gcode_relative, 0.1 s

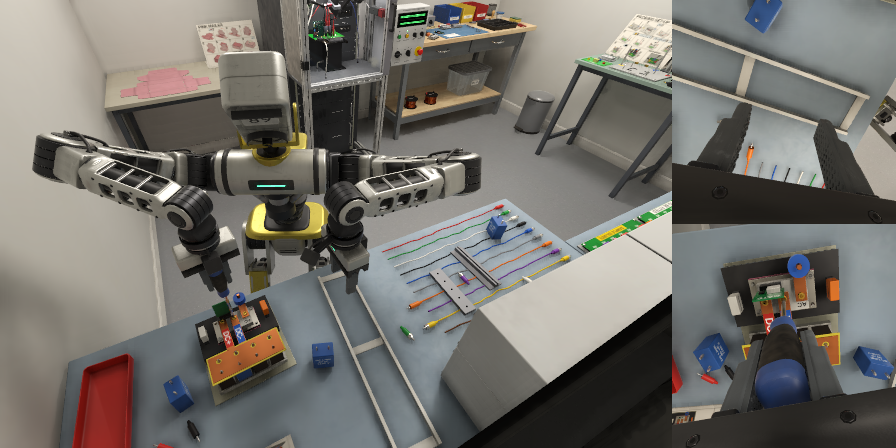R 371 -90 234, 0 0 -100, -52 85 0, 29. L 371 179 239, 0 0 -100, -89 -46 0, 55. Base. Camera 797 152 807, -72 2 -69, 2 100 0

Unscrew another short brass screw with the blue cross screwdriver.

T1 G91 G1 X0.0 Y0.0 Z0.0 A0.0 B0.1 C-12.9 S0.4
